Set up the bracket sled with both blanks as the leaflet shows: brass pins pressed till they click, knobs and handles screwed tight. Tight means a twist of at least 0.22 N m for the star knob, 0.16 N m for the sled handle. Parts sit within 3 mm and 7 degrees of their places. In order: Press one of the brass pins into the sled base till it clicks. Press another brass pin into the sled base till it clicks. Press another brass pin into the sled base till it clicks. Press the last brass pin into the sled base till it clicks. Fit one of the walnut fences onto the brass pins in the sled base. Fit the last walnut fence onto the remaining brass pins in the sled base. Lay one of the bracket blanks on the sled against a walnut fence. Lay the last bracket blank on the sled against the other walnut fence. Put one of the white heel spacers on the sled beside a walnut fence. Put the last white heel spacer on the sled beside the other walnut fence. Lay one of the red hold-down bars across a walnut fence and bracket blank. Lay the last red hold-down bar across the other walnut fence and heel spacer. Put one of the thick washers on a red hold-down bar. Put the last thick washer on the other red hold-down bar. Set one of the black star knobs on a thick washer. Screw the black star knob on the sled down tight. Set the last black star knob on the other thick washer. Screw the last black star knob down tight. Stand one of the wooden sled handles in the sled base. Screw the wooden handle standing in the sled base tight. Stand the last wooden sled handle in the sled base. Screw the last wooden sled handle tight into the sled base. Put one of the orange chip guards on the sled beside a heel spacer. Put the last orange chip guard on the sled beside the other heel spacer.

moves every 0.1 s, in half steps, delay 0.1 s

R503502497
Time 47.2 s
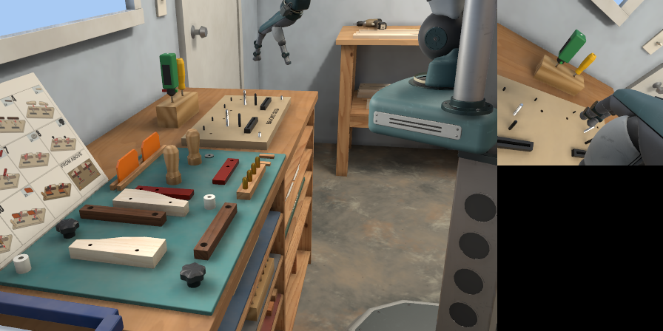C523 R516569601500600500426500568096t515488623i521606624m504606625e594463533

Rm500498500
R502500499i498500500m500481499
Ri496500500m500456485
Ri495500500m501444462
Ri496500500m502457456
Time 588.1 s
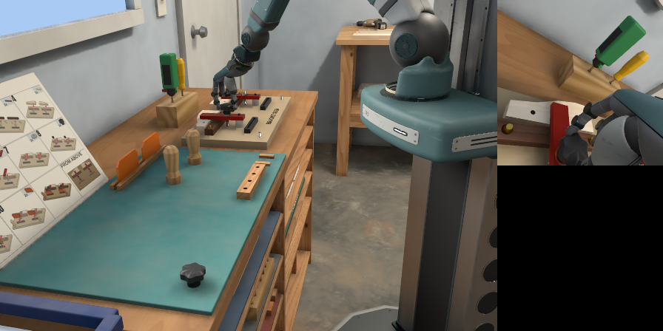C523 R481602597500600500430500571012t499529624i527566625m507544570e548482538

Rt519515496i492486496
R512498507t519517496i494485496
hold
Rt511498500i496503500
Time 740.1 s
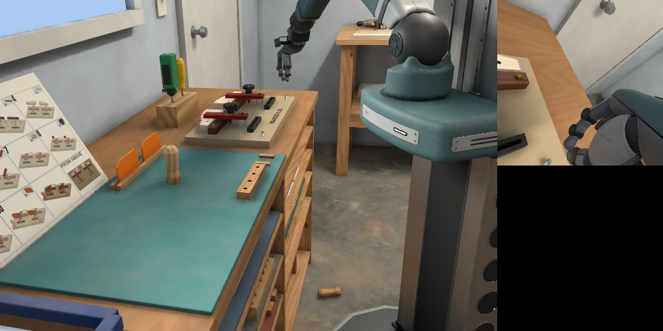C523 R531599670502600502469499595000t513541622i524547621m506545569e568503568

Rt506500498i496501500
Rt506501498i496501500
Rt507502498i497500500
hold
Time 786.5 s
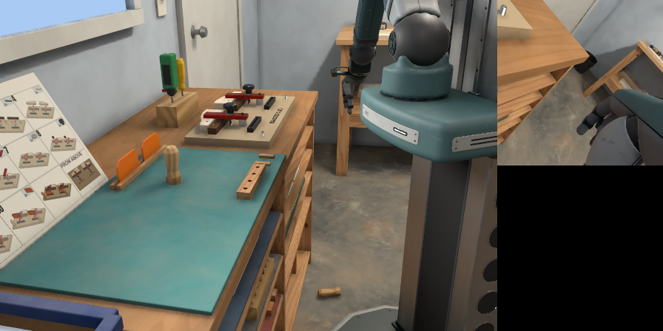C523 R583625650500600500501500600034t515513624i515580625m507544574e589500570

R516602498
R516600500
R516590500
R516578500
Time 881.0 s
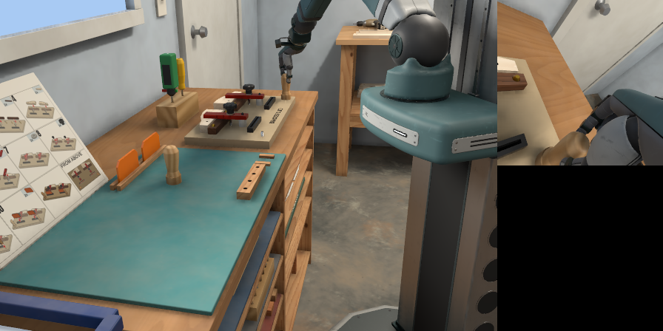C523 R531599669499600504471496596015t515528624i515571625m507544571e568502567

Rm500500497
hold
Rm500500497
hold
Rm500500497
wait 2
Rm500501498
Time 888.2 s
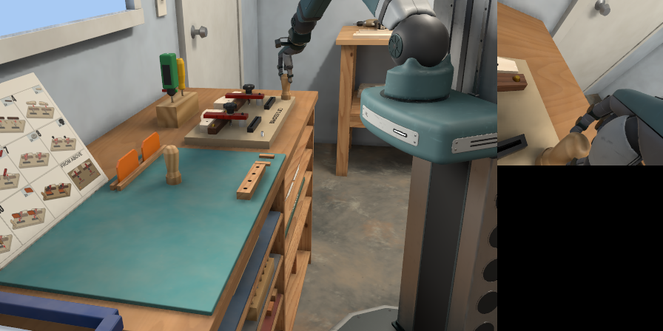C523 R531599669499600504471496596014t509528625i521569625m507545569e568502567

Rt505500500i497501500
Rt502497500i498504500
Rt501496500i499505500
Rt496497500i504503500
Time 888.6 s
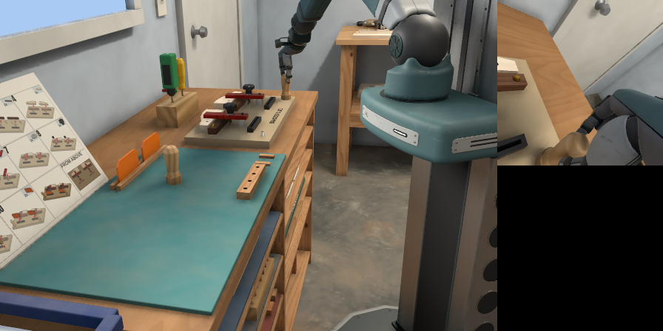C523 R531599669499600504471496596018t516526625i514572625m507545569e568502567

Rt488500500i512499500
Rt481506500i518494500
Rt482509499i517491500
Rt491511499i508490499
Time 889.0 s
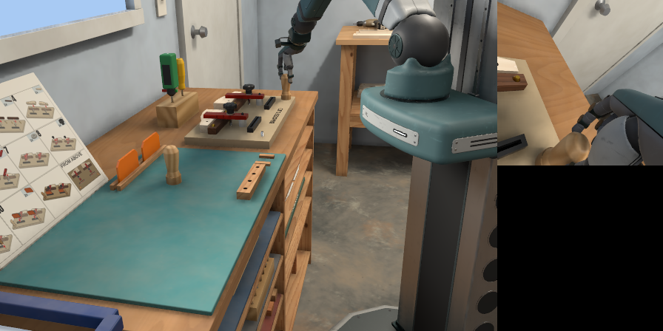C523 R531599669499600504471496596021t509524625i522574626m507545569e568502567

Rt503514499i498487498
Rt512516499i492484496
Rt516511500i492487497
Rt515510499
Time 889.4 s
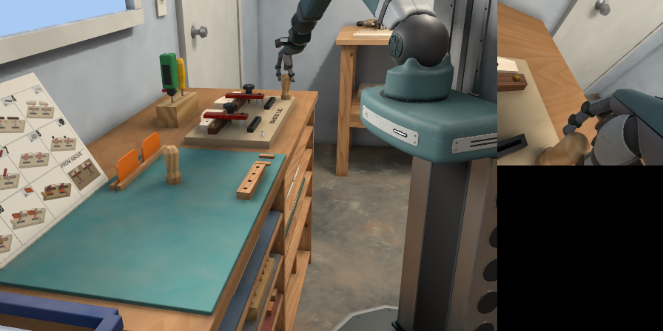C523 R531599669499600504471496596004t498535624i532563625m507545569e568502567

Rt515510499i492488496
Rt514511497i491488495
Rt515512496i491488495
Rt516514495i491487494
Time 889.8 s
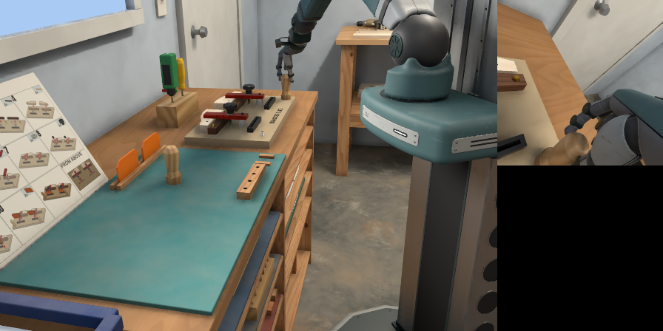C523 R531599669499600504471496596008t502532625i529565626m507545569e568502567

Rt515515495i492486495
Rt514517494i493485495
Rt513518494i495484495
Rt506500500i495501500
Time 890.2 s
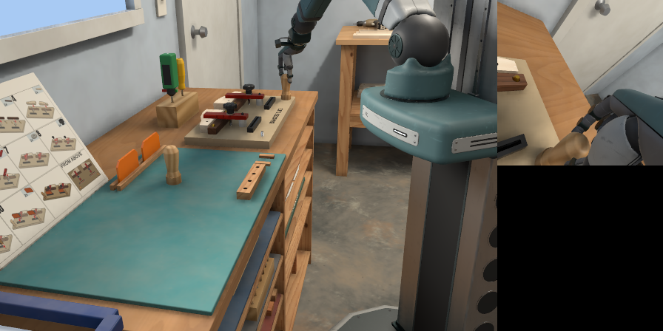C523 R531599669499600504471496596015t511528625i519570625m507545569e568502567

Rt504498500i498503500
Rt502496499i499505500
Rt499497500i502503500
Rt491499500i509501500
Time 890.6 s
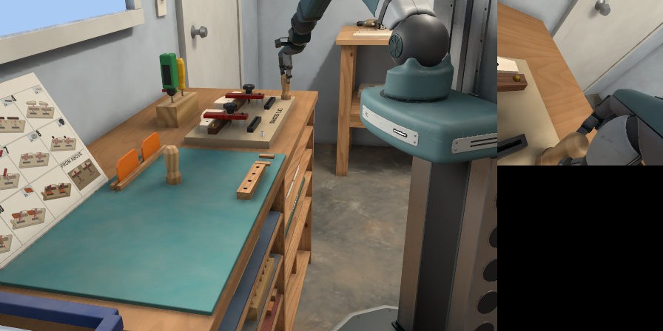C523 R531599669499600504471496596019t517525625i514574625m507545569e568502567

Rt483503500i516496500
Rt481508500i518492500
Rt487510499i512490499
Rt499512500i502489499
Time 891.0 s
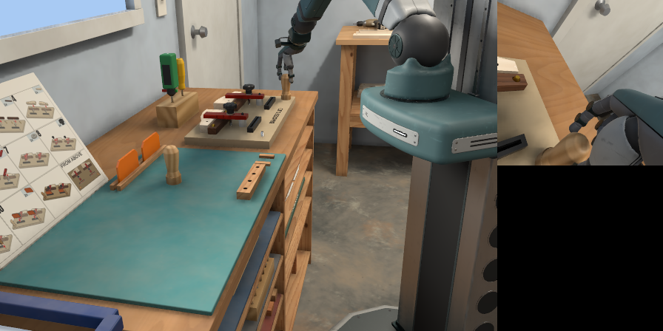C523 R531599669499600504471496596017t502526625i529572625m507545569e568502567

Rt509516499i493485497
Rt513517498i491484496
Rt514511499i492488496
Rt515510499
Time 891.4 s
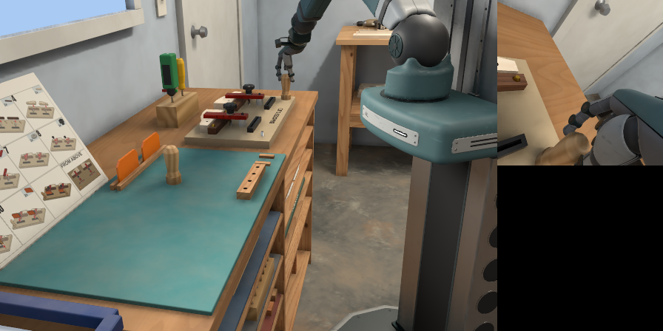C523 R531599669499600504471496596004t498535625i532563625m507545569e568502567

Rt515510498i491489496
Rt515512496i491488495
Rt515513496i491488495
Rt515515495i492486495
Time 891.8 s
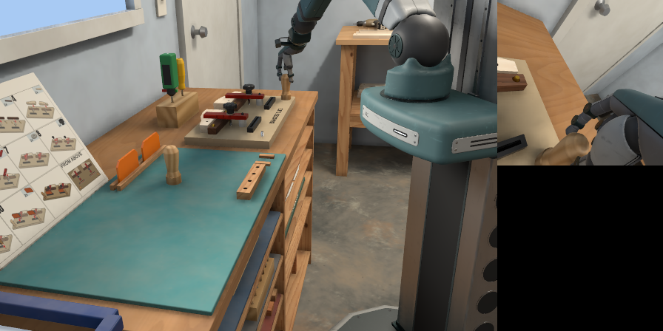C523 R531599669499600504471496596010t503531625i527566626m507545569e568502567

Rt514516494i493485495
Rt513518494i494484495
hold
Rt504499500i497502500
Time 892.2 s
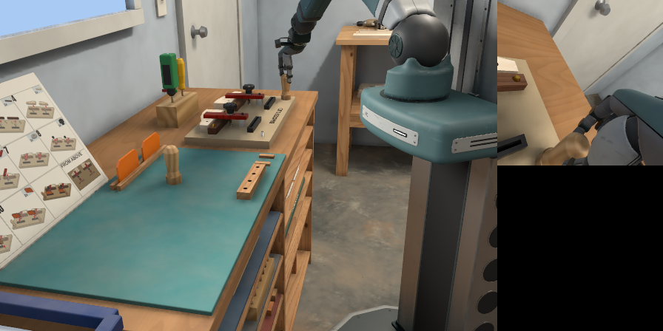C523 R531599669499600504471496596015t513527625i517570625m507545569e568502567

Rt501496499i499505500
Ri500505500
Rt494497500i506502500
R515500502t486501500i514498500
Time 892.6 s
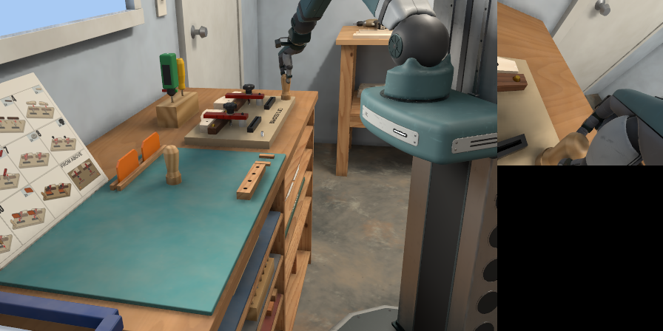C523 R531599669499600504471496596020t517524624i514574625m507545569e568502567

Rt481507500i518493500
Rt484510500i516491500
Rt494511500i506490499
Rt505514500i496487498
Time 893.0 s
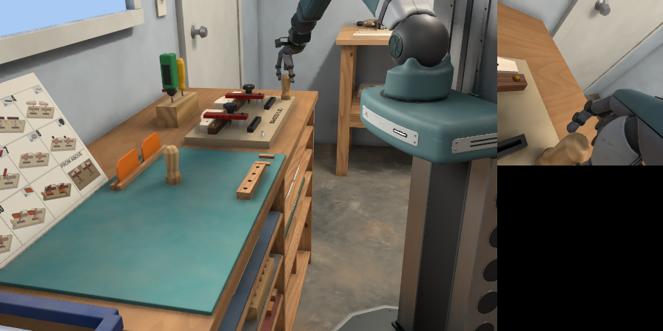C523 R531599669499600504471496596017t501526624i530571625m507545569e568502567

Rt513517499i491484496
Rt515512500i492488497
Rt515511499
Rt515511498i492488496
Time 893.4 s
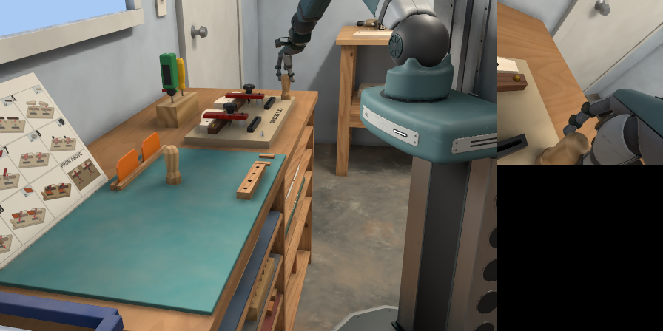C523 R531599669499600504471496596005t498534625i532563625m507545569e568502567

Rt515512497i492488495
Rt515513496i491488495
Rt515514495i491487495
Rt515516494i492486495
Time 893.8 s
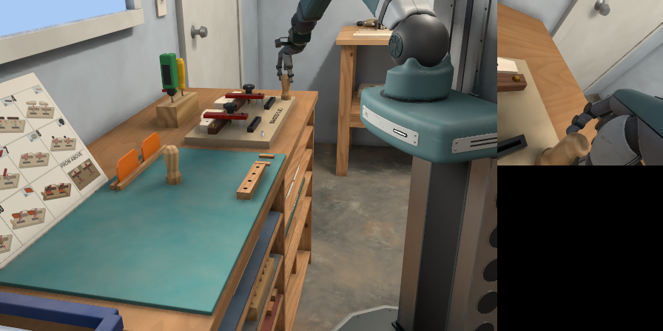C523 R531599669499600504471496596011t504530625i527567625m507545569e568502567

Rt514517494i494484495
Ri496484495
Rt505500500i496501500
Rt503497499i497504500
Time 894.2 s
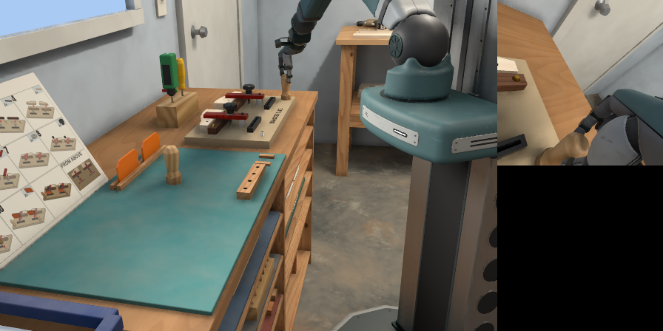C523 R531599669499600504471496596015t513527625i518570625m507545569e568502567

Rt501496499i498505500
Rt497497500i503503500
Rt489500500i511500500
Rt482505500i517495500
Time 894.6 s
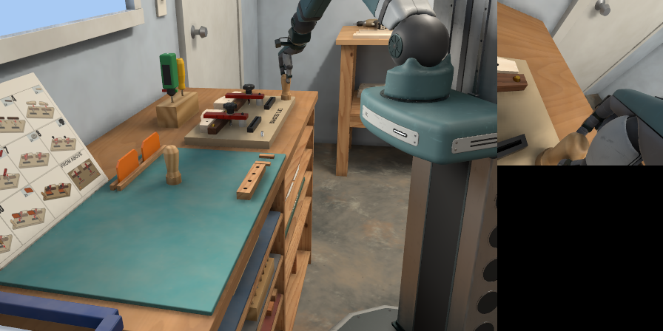C523 R531599669499600504471496596021t516524624i514575625m507545569e568502567

Rt482509500i517491500
Rt490510500i510490500
Rt501513500i500488499
Rt511516499i493485496
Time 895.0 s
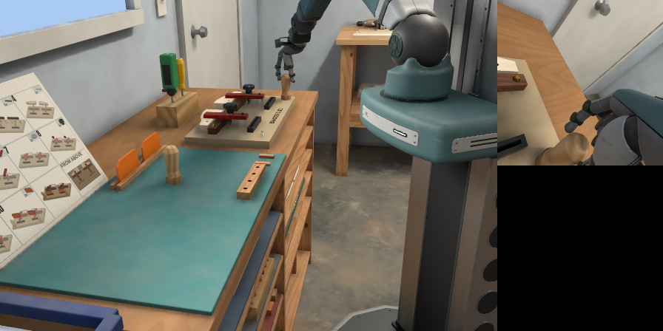C523 R531599669499600504471496596011t497530625i534567626m507545569e568502567

Rt513517498i491484495
Rt515511499i492488496
hold
Rt515511498i491488496
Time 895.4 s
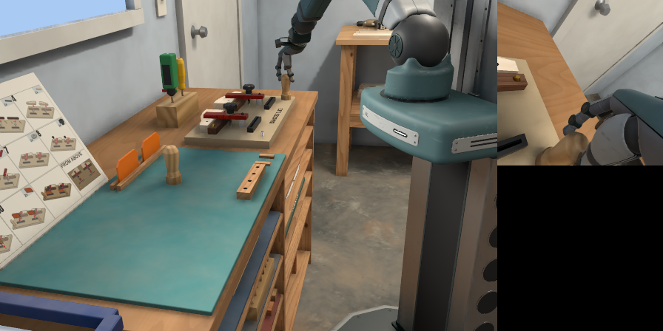C523 R531599669499600504471496596005t499534625i532563625m507545569e568502567

Rt514513496i491488495
Rt515514495i491488495
Rt515516495i491488495
Rt514517494i492487495
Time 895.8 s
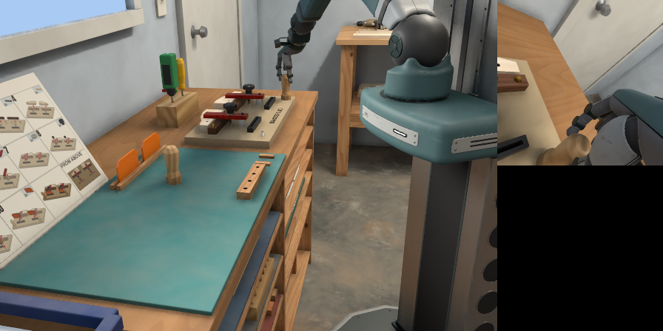C523 R530599669499600504471496596011t505529625i527566626m507545569e568502567

Rt513518494i493486495
hold
R524498506t506513496i498489497
Rt500501499i498501500
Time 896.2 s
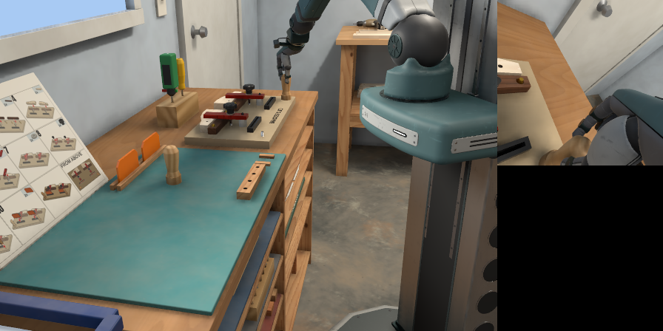C523 R530600669500600504471497596012t518529624i517567625m507545569e568502567

Rt498493500i498508500
hold
Rt497495500
Ri501502500
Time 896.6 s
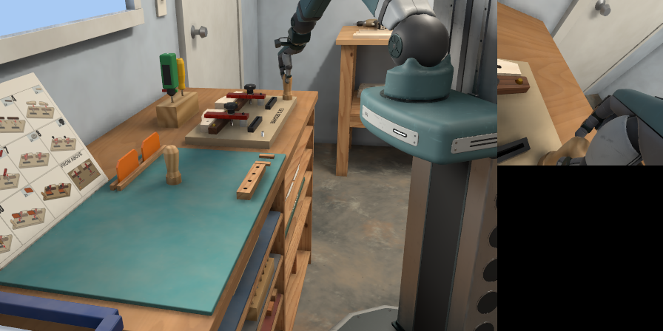C523 R531599669499600504471496596020t518524624i514573625m507545569e568502567

Rt498499500
R515500500t501500500i499500500
R515500500t500499500i500499500m500499502
Rt499498500m500499505
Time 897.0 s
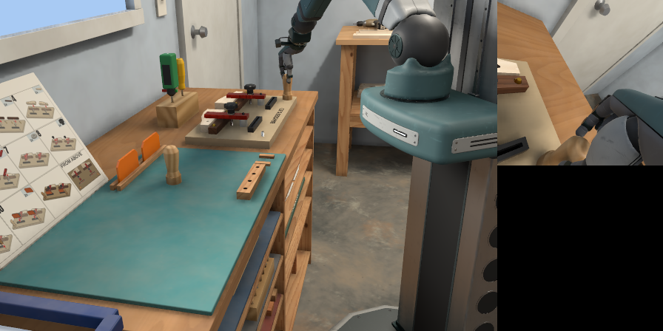C523 R531599669499600504471496596022t516522624i515575625m507545569e568502567

Ri501498501
R518500503496500501500t499497500i501500500
R520502505494502500500
R522502504492502500500i500501500
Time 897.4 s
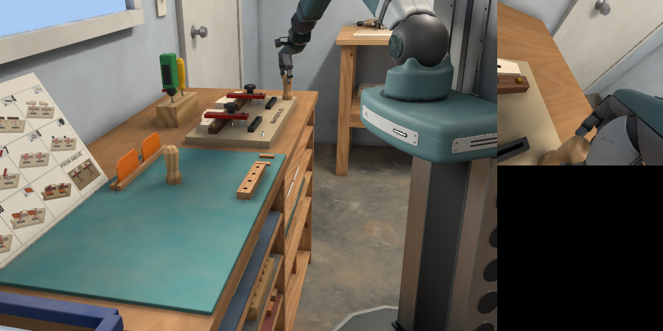C523 R531599669500600503472497596023t515521624i515574625m507544574e568502567

R520502505
hold
hold
hold
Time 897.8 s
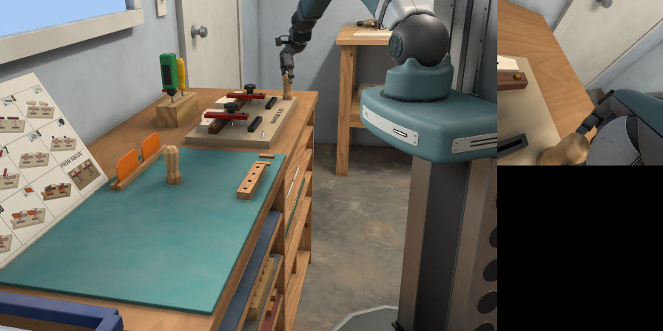C523 R532600669500600499473501596025t515519624i515575625m507544574e568503568

Rt500505500i500495500
hold
Ri500495500
Rt500504500i500495500
Ri500501500
Rt500508498i501491498m500500499
Rt501518495i502481494m500500497
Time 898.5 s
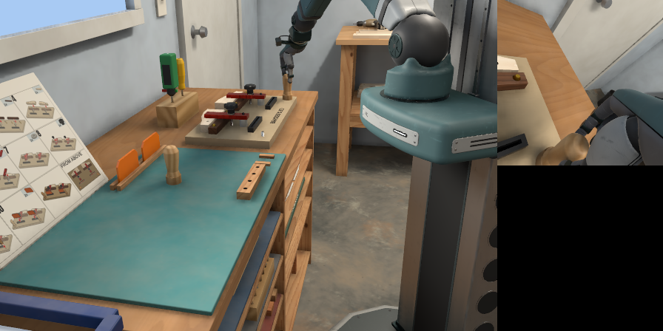C523 R532600669500600499473501596017t515525624i515570625m507544573e568503568

Rt502527491i504471490
Ri504473490m500500497
R515498500t503527491i504473490m500500497
R515498500502498501500m500500497
Rm500500497
R515498500501504504500i505473491m500500497
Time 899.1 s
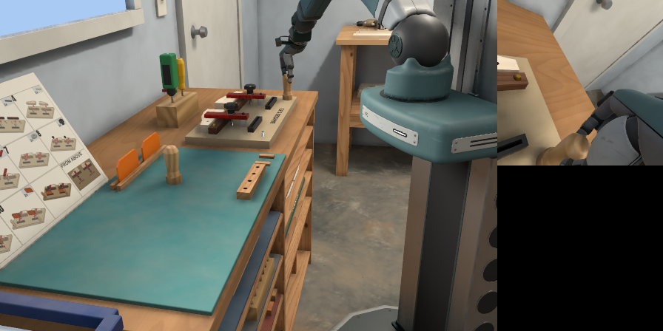C523 R532600669500600500472500596015t515526624i514569625m507544568e568503568

R515498502499512511500
R517498501497516513500m500500497
R517498501498518515500
R517498501498518515500
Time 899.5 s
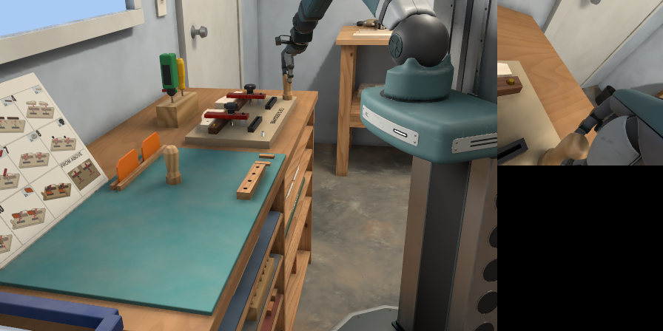C523 R532600669494600499481499598015t513526624i517569625m507544565e569502568

R517498501498518515500t506526491m500501498
R517498501498518515500
R519498501498518515500
R519498501499514513500t510526491
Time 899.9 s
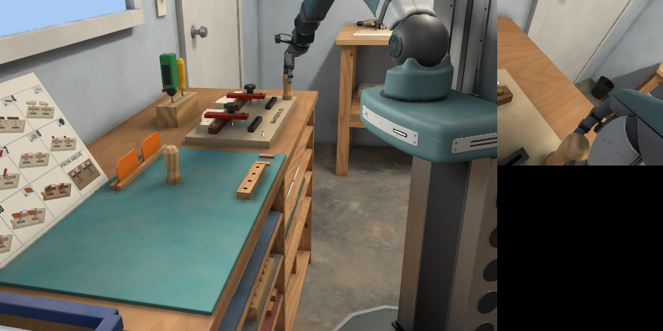C523 R532600669483599500496500600015t510527623i518569626m507545563e569502568

hold
R517498501501502504500
Rt513526492
hold
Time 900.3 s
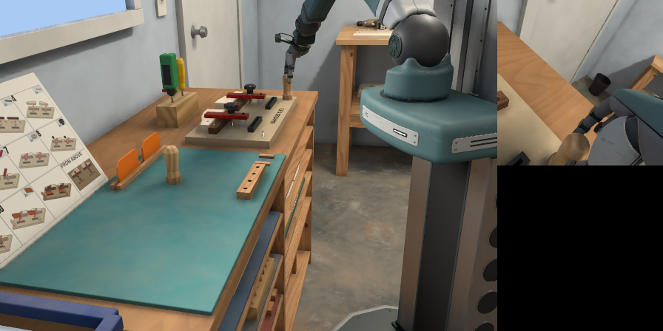C523 R532600669479598501500499600015t509527623i518569626m507545563e570501567

Rt508514496i500484495
Rt501501500i500498500
Rt500498500i500502500
Rt500496500i500504500
Rt502491500i500508500m500499502
Rt504490500i498509499m500499506
Rt505493501i498504500
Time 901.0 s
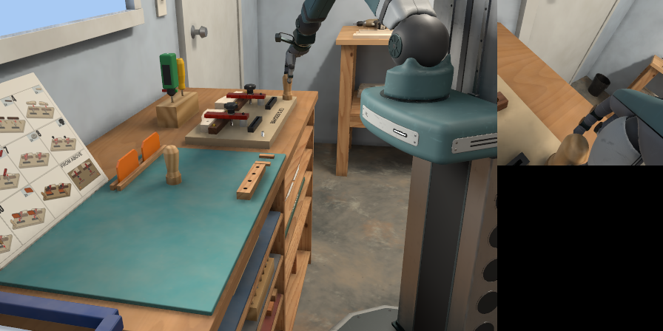C523 R532599669479598501501499600025t510520623i518576626m507544564e570501567

Rt504498501i498500500m500500506
Rm499500506
Ri499499500
Rm500500503
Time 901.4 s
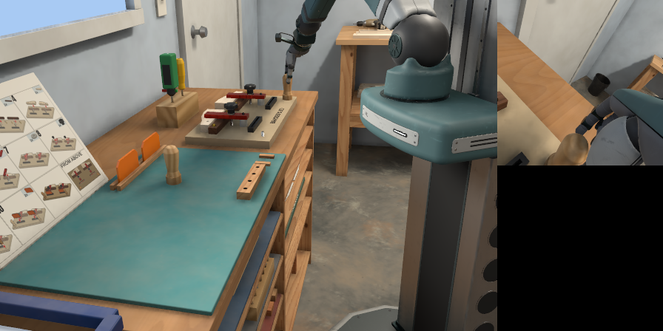C523 R532599669479598501501499600029t514516624i516577626m506544572e570501567

Rt501500500
Rm500500501
R515494502
R515482502
R515472502
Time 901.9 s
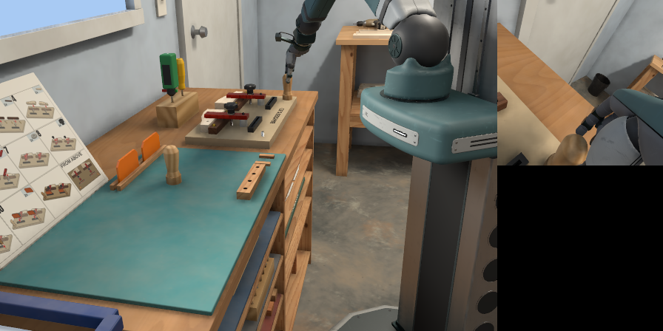C523 R532599669479598501501499600029t515516624i515577626m506544574e570501567

R515466500
R515472502
R515484502
hold
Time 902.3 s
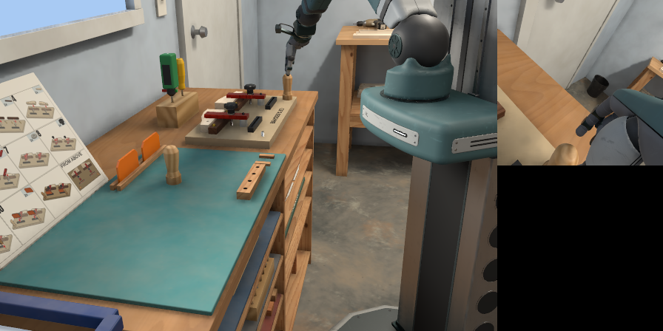C523 R532592669479598501501499600029t515516624i515577626m506544574e570497565

hold
hold
hold
R485500483500492500500t500499500i500501500
R455498465500486500500
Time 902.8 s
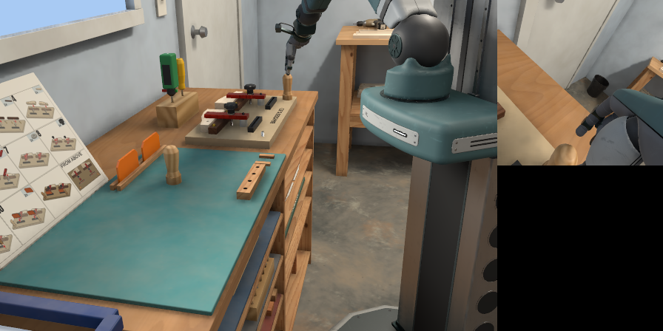C523 R532592669479598501500499600029t515516624i515577626m506544574e570497565

R439496453499482498500
R433496446499480498500
R432498442499478498500
R431496438499478498500
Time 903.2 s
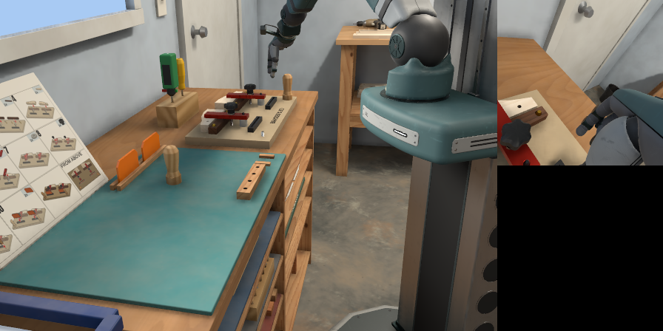C523 R518591659481598499489499599030t515516624i515578626m506544574e565494561

R432498434499478498500
R434498433500478500500
R435496431500478500500
R436496429499478498500
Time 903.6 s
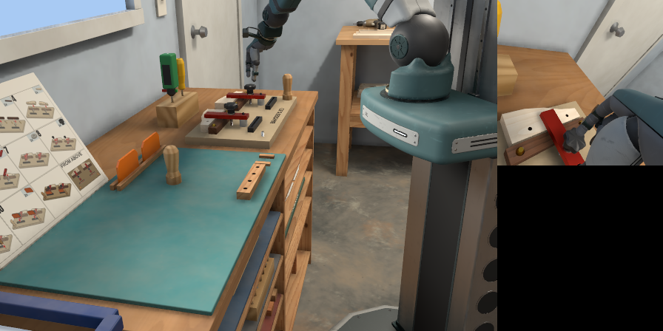C523 R498591643484599496471499596030t515516624i515578626m506544574e558490555

R440498426499478498500
R443500423499478498500
R444498420500478500500
R446498418502478499500
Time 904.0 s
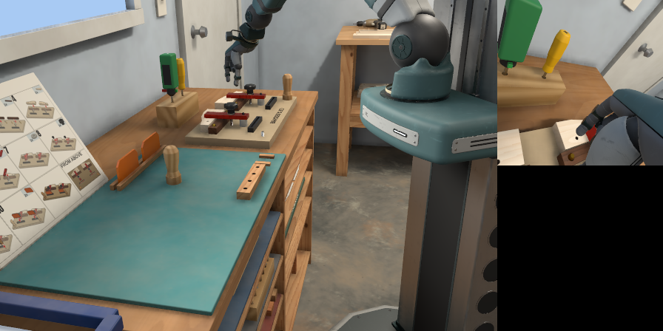C523 R483590626487599495456499590030t515516624i515578626m506544574e553487548

R447498415501476498500
R451500414499478498500
R455500413499478498500
R456500410501476498500
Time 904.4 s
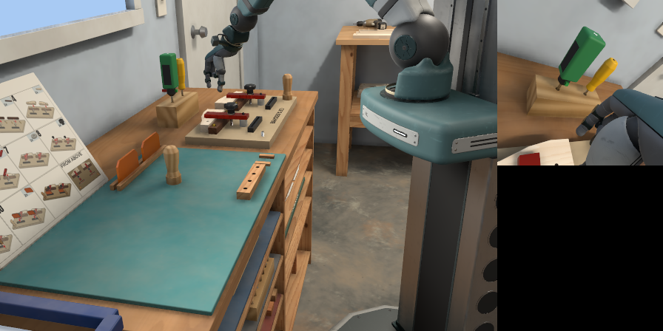C523 R471590607490599494441499581030t515516624i515578626m506544574e549484540

R460500407501476498500
R463500404500478500500
R467500403500478500500
R468500401501476498500
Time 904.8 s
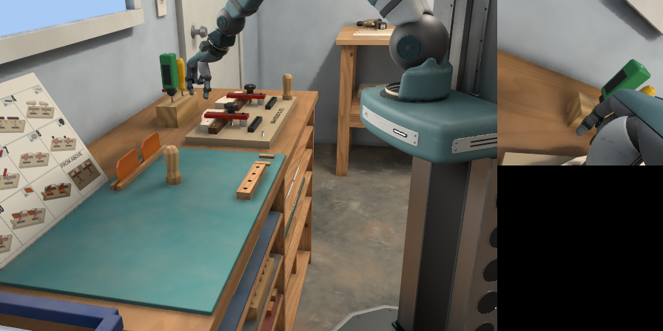C523 R462590590493600494430499571030t515516624i515578626m506544574e545481532

R472500400501476498500
R477502396501476498500
R481500395502476499500
R483500395502476499500
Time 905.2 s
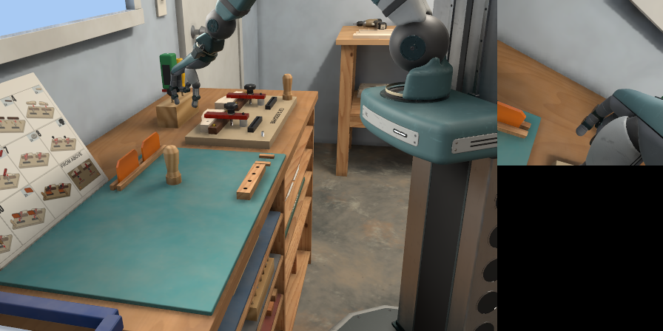C523 R455590568496600495418500557030t515516624i515578626m506544574e544478524

R487504394501476498500
R491506393501476498500
R495506391502476499500
R500506390502474499500
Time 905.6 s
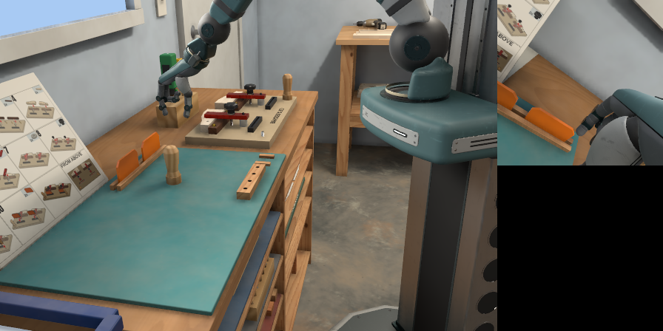C523 R452591543498600497408500539030t515516624i515578626m506544574e543476515

R505506391504474499500
R508508394502476499500
R512508401501478498500
R514508415501480498500
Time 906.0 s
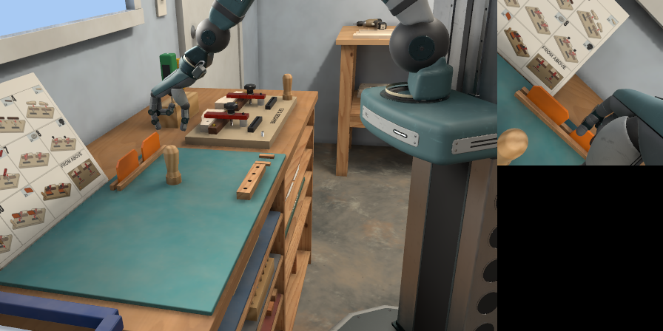C523 R452592520500600499402500521030t515516624i515578626m506544574e543475507

R513504434500484500500
R512504455500488500500
R511502480
hold
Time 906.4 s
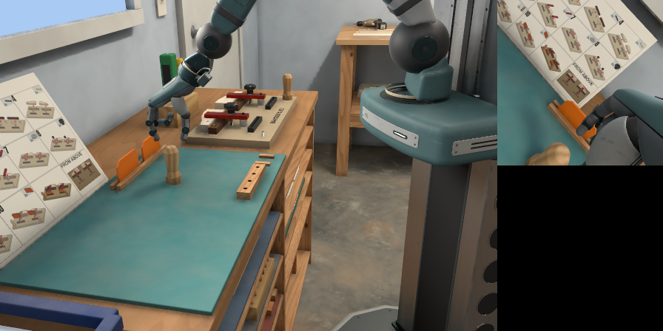C523 R454593507501600501400501510030t515516624i515578626m506544574e544474502

hold
R503500503
hold
hold
R502502508
